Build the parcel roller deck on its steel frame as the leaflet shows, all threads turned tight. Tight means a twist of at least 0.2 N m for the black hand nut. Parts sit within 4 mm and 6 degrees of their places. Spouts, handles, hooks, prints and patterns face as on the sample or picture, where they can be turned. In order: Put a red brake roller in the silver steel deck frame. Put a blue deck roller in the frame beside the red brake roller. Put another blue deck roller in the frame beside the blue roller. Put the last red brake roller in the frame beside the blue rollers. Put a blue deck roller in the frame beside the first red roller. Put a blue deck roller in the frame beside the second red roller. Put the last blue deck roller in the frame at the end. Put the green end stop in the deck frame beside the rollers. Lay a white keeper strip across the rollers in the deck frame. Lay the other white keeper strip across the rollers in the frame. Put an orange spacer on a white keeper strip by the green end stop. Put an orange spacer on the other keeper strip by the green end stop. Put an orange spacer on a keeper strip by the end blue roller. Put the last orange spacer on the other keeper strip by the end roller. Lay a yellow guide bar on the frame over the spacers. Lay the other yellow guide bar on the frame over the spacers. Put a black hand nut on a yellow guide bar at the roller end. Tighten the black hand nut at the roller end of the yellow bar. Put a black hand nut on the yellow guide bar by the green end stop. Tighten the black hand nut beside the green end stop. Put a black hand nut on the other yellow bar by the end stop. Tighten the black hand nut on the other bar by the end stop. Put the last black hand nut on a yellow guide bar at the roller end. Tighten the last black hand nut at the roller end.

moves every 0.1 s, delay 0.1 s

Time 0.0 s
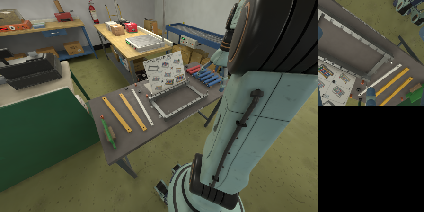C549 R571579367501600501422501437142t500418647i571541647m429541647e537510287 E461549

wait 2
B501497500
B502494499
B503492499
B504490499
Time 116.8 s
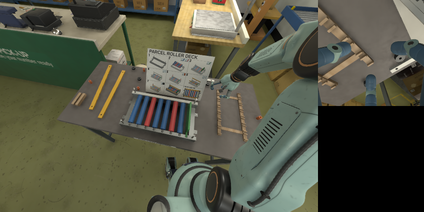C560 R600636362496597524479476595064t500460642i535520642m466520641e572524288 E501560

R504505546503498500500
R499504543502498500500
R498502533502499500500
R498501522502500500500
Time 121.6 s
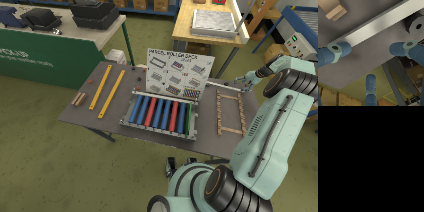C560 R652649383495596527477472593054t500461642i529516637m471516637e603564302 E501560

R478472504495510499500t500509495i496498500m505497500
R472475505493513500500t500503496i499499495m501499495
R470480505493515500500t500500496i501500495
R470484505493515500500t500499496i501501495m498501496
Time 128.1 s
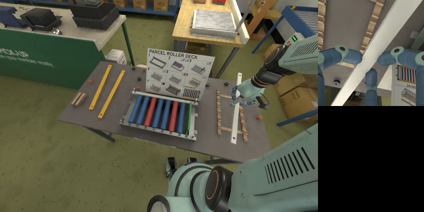C560 R593613319501600501405501532023t500478633i515510632m484510632e556505254 E501560

R450488481499473501500
R449490483500474501500
R449494484500474501500
R448497485499474501500
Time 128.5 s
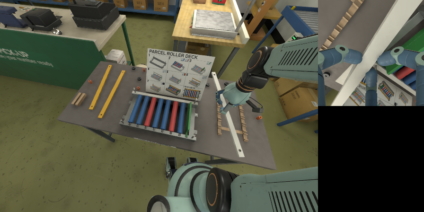C560 R571610310501600502400501492023t500478633i515510632m484510632e550503238 E501560

R447499485499474501500
R446501485500474501500
R447504485500474501500
R447506486499474501500
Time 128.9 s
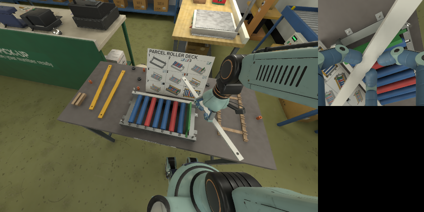C560 R548610304501600502411502454023t500478633i515510632m484510632e553502230 E501560

R447508486499475501500
R447509486500476501500
R447510486500476502500t500506497i499495498
R447512486499475501500
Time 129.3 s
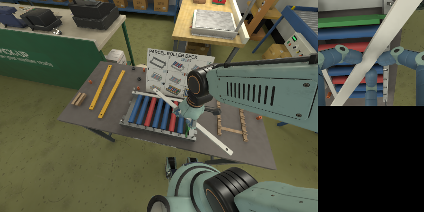C560 R525614297501600502435502424023t500478633i515510632m484510632e557503233 E501560

R448513487499476501500
R448515487500476501500
R451519487500477502500
R457523489499480502500
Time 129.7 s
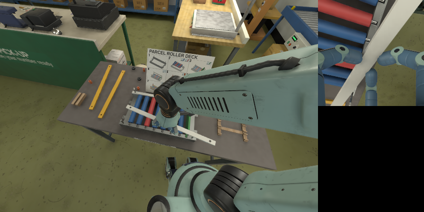C560 R503621291500600501466502406023t500478633i515510632m484510632e551503245 E501560

R471523493499487501500
R484520497500494501500
R493511499
hold
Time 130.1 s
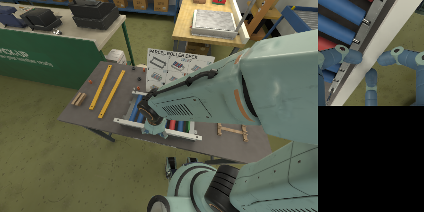C560 R495629289500600501478501402023t500478633i515510632m484510632e543505252 E501560

hold
hold
R500501500
R500501501
R501503506
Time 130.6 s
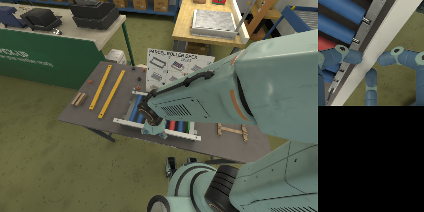C560 R495630290499600501478501403023t500478633i515510632m484510632e543505253 E501560

R502506510
R502507510
R501505507
R501504504
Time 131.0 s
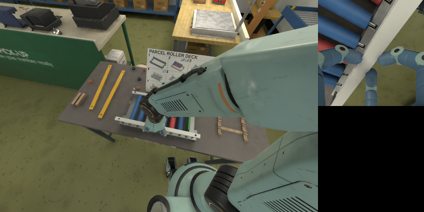C560 R495632293499600501478500403023t500478633i515510632m484510632e541506255 E501560

R500504501
R500506500
R500507500
R500505500
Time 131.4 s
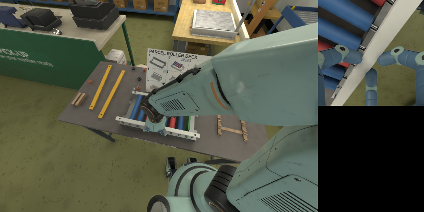C560 R495635294499600501478501403023t500478633i516510632m484510632e539507257 E501560

hold
hold
hold
R500502500
R500505500
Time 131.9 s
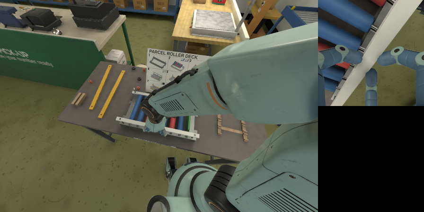C560 R495636294499600501478501402023t500478633i516510632m484510632e539507258 E501560

R500507500
R500506500
hold
R500501500
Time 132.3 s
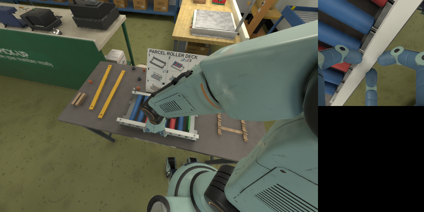C560 R495638294499600501478501403023t500478633i516510632m484510632e538508259 E501560

hold
hold
R500505500
R500511500
R500515500
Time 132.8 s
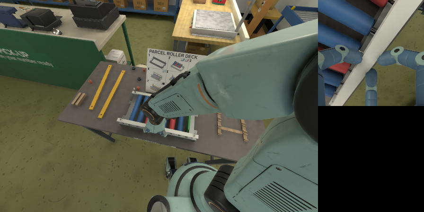C560 R495640294499600501478501403023t500478633i516510632m484510632e536508261 E501560

R500516500500499500500
R500515500
R500513500t500505497i499496498m500497499
R500508500t500502499i500499500m500499500
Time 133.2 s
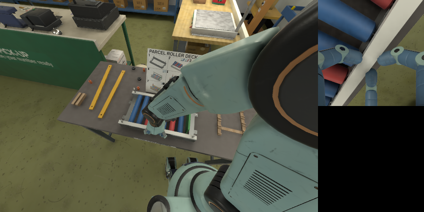C560 R495647294499600501479501402023t500478632i516510632m484510632e532511265 E501560

Rt500499500i501500500m499501500
Rt500496500i503501500m497502500
Rt500494500i505502500m495502500
R500500500t500491500i510505500m491504500
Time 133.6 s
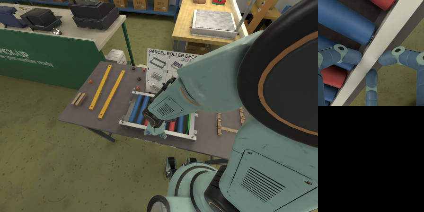C560 R495648294499600501479501402029t500475632i518511632m482511632e531511266 E501560

Ri508504500
Rt500494501i505502500
hold
Rm500500501
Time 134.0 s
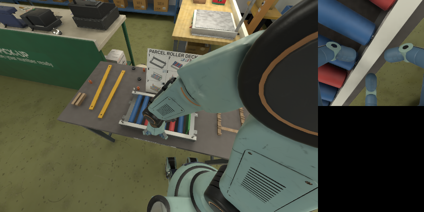C560 R495648294499600501479501402045t500467632i525514632m475515632e531511266 E501560

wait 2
Rt500501500
hold
R499500501t500502500
hold
Rt500502501
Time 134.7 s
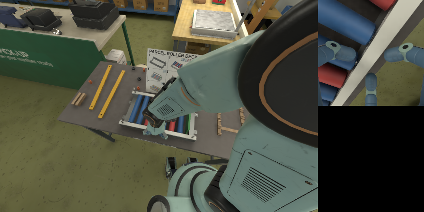C560 R495647294499600501479501402044t500468632i525514632m475515633e531511266 E501560

hold
Rt500502501
hold
Rt500501500
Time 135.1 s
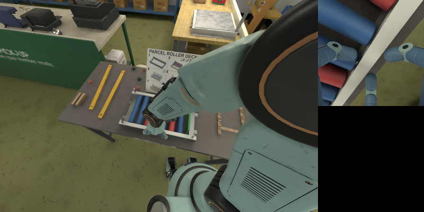C560 R495647294499600501478501402043t500470633i525514632m475515633e531511266 E501560

hold
hold
hold
hold
hold
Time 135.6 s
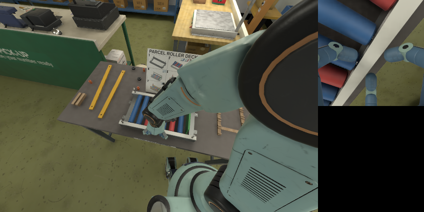C560 R495647294499600501478501402042t500471633i525514632m475515633e531511266 E501560

R499492500
R500481500t500506500i496498501m505497500
R504468500500501500500
R510459501500502500500i496498500
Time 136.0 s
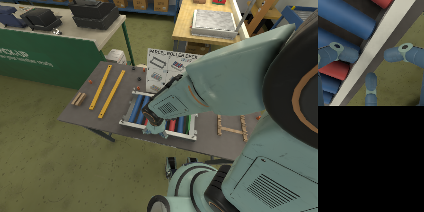C560 R497637294499600501477501403034t500476633i522513633m479512633e537508260 E501560

R525463504500505500500t500500499i498499499m502499499
R538473507500508500500t500502498i495498497m504497497
R547483508499510500500t500499499i498499499m502499499
R550492508499511499500t500501499i496498498m504498498
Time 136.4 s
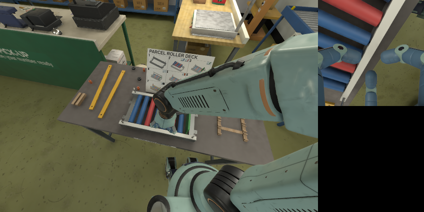C560 R514626297498600501465500406028t500477631i519511631m482510631e550504247 E501560

R551499509500511499500t500499501i501501501m499501501
R552504508500511499500t500501500i499499500m501499500
R552505508500512499500t500501501i502501502m497501502
R552506509500512499500
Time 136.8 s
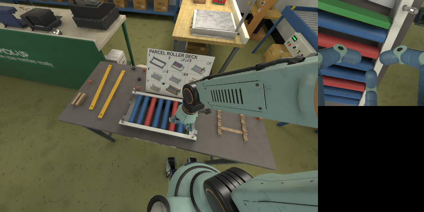C560 R536627300498600501450500414028t500477632i519511632m482510632e553503241 E501560

R553507509500511499500
R553507509500511498500
R552506509500511498500
R553506509500511499500
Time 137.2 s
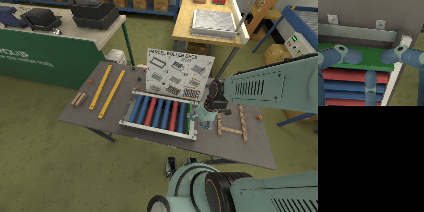C560 R556629304499600501438500422030t500477632i520512633m480511633e552503244 E501560

R553507509500512499500
R552507509500512498500
R553507509500511498500
R553507509500511499500
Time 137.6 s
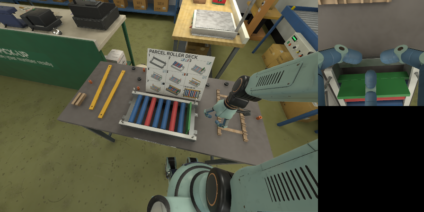C560 R582632308499600501424500435030t500477632i520512633m480511633e555505254 E501560

R553507509500511499500
R553507509500511498500
R553507509500511498500
R553507509500511499500
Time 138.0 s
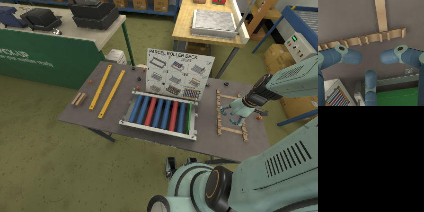C560 R602634311500600501415500447030t500477632i520512633m480511633e565509264 E501560

R552508509500512499500
R553508509500512499500
R552507508500511499500
R552507508500511499500
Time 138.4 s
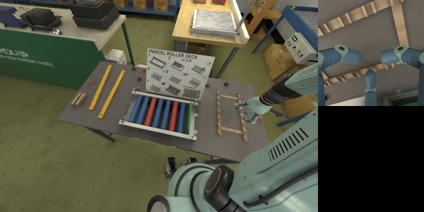C560 R625637315500600501407500463030t500477632i520512633m480511633e578516272 E501560

R552507509500511499500
R552506509500511499500
R550506508500511499500
R546506507500510499500
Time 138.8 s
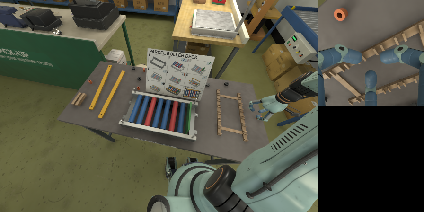C560 R650639319500600500402500481030t500477632i520512633m480511633e592525277 E501560

R535505506500507499500
R523503504500505499500
R512501502
R504500501
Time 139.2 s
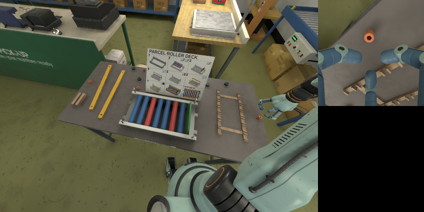C560 R659641320500600500401500487030t500477632i520512633m480511633e599531279 E501560

hold
hold
R500506498
R502513497
R504522495
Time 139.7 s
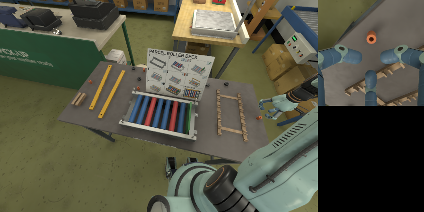C560 R660643320501600500401501487030t500477632i520512633m480511633e600532279 E501560

R504527494
R503526495
R501522497
R500517499
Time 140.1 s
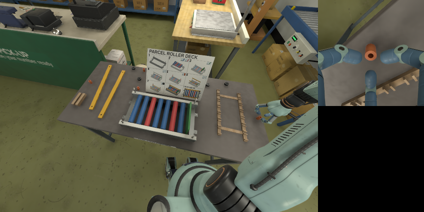C560 R661653318500600500401501487030t500477632i520512633m480511633e604537281 E501560

R500512500
R500506500
R500502500
hold
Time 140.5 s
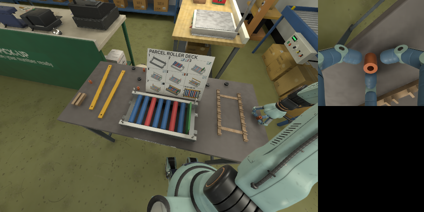C560 R661658318501600500401501487030t500477632i520512633m480511633e605539282 E501560

Rt500505500i496497500m505498500
hold
Rt500505500i495497500m505497500
Rt500504501i495498500m505497500
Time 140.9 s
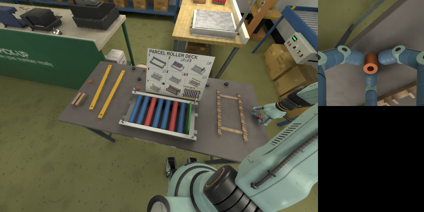C560 R661658318501600500401501487021t500482632i516509633m484509633e605539282 E501560

Rt500503501i495498500m505497500
Rt500503500i495497500m505497500
Rt500500499i499499499m502499499
Rt500502497i496498496m504498496
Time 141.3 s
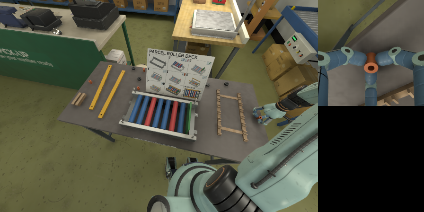C560 R661657318501600500401501487015t500484633i513508634m487507634e605539282 E501560

Rt500504496i493496494m506496494
Rt500505497m507496495
hold
hold
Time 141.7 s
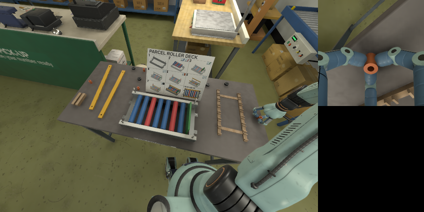C560 R661658318501600500401501487013t500485632i513507632m488506632e605539282 E501560

R499491500
R495481501
R480476504500497500500
R465476507500493500500
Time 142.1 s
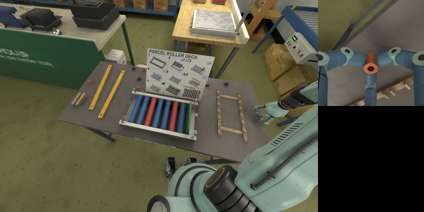C560 R655650319501600500401501483013t500485632i513507632m488506632e601534281 E501560

R455479509500492500500
R450483510500491500500
R449486511500491501500
R450487511500491501500
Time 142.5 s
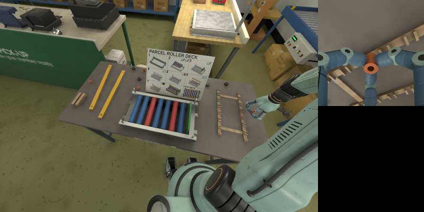C560 R636643323501600501404501472013t500485632i513507632m488506632e587524279 E501560

R450488510500491501500
R449488510500491501500
R449489510500490501500
R449489511500490501500
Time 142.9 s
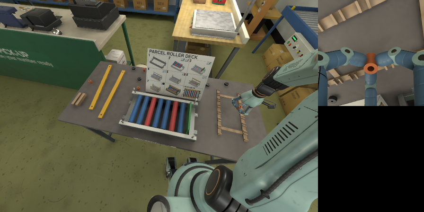C560 R614638327501600501409501458013t500485632i513507632m488506632e574517276 E501560

R449489511500491501500
R449489510500491500500
R450489510500491500500
R449488511500491501500
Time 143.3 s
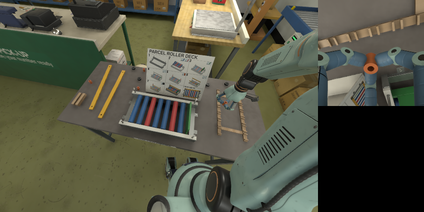C560 R588632333502600501417502444013t500485632i513507632m488506632e563513273 E501560

R448488511500491501500
R450489510500491501500
R451490510500491501500
R454490510500491501500
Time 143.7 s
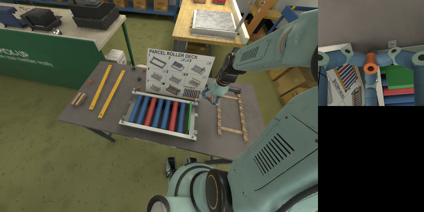C560 R569628337501600501424502435013t500485632i513507632m488506632e556511270 E501560

R464492508500493501500
R476495505500496501500
R489498503500498501500
hold
